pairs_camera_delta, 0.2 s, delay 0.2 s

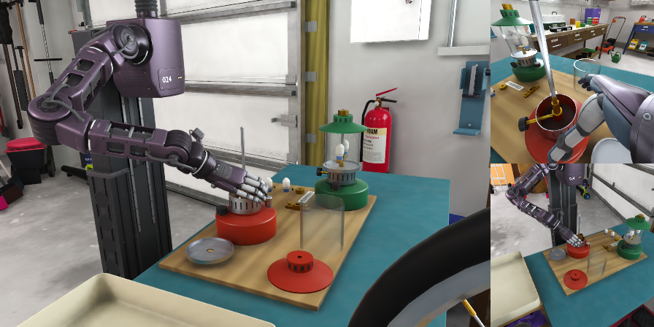R -12 64 939, 24 57 79, 94 7 -34, 81, tips 13 -28 92, 18 107 93, 3 107 94, -10 108 91, -25 101 75. Base. Camera 1281, -4 -96 -28

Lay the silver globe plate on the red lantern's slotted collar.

position x=-45 y=+61 z=-43 rotation rx=-4.9 ry=+15.5 rz=+6.9 thumb thumb_x=-1 thumb_y=-1 thumb_z=+0 index index_x=+0 index_y=+0 index_z=+0 middle middle_x=+0 middle_y=+0 middle_z=+0 ring ring_x=+0 ring_y=+0 ring_z=+0 little little_x=-1 little_y=+2 little_z=-2 | base forward=+0 left=+0 turn_left=+0.0
